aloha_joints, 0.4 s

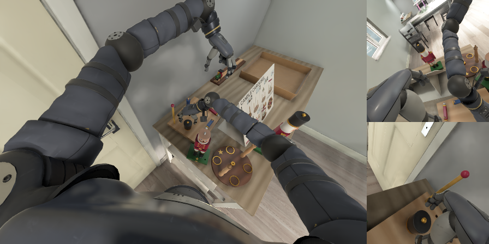R joints 56 4 -73 62 80 -58 -46, 522 117 89, 0 0 -100, -4 100 0, 66, tips 15 6 124, 24 87 125, 6 88 125, -10 40 66, -21 40 59. L joints 95 11 -83 45 122 -86 -64, 618 22 377, -6 2 -100, 17 98 1, 79, tips 15 0 124, 24 -94 125, 6 -94 125, -10 -41 66, -22 -39 60. Torso joints 797. Base. Head 17 56. Camera 118 21 696, 53 16 -83, 29 -96 0
[1.652, 0.199, -1.451, 0.784, 2.128, -1.504, -1.111, 0.82, 0.015, 0.000, 0.124, 0.024, -0.094, 0.125, 0.006, -0.094, 0.125, -0.010, -0.041, 0.066, -0.022, -0.039, 0.060, 0.984, 0.067, -1.273, 1.081, 1.397, -1.011, -0.810, 0.69, 0.015, 0.006, 0.124, 0.024, 0.087, 0.125, 0.006, 0.088, 0.125, -0.010, 0.040, 0.066, -0.021, 0.040, 0.059, 0.797, 0.000, 0.000, 0.000, 0.299, 0.978]

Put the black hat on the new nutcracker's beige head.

[1.652, 0.198, -1.451, 0.783, 2.128, -1.504, -1.111, 0.82, 0.015, 0.000, 0.124, 0.024, -0.094, 0.125, 0.006, -0.094, 0.125, -0.010, -0.041, 0.067, -0.021, -0.039, 0.060, 0.951, 0.045, -1.273, 1.018, 1.397, -0.980, -0.868, 0.61, 0.015, 0.011, 0.124, 0.024, 0.083, 0.125, 0.006, 0.083, 0.125, -0.010, 0.041, 0.066, -0.021, 0.040, 0.059, 0.797, 0.000, 0.000, 0.000, 0.299, 0.978]
